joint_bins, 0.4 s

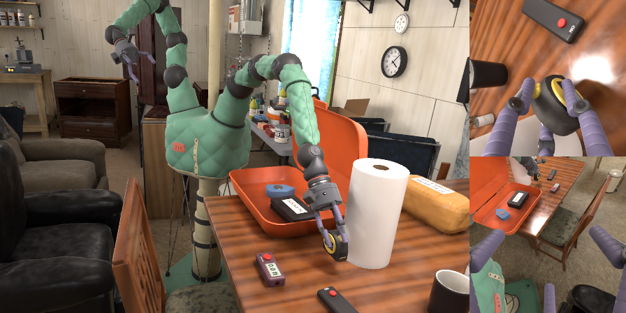R joints 3 -24 28 119 52 55 38, 378 -57 1352, 25 85 -47, 89 -1 46, 102. L joints 50 44 13 63 77 -9 64, 543 790 1004, 44 56 -71, 46 -81 -35, 38. Torso joints 374. Camera 1349 936 1497, -81 -47 -34, -52 86 4

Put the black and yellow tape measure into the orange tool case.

127 128 128 128 128 128 129 255 118 49 200 155 51 114 209 72 128
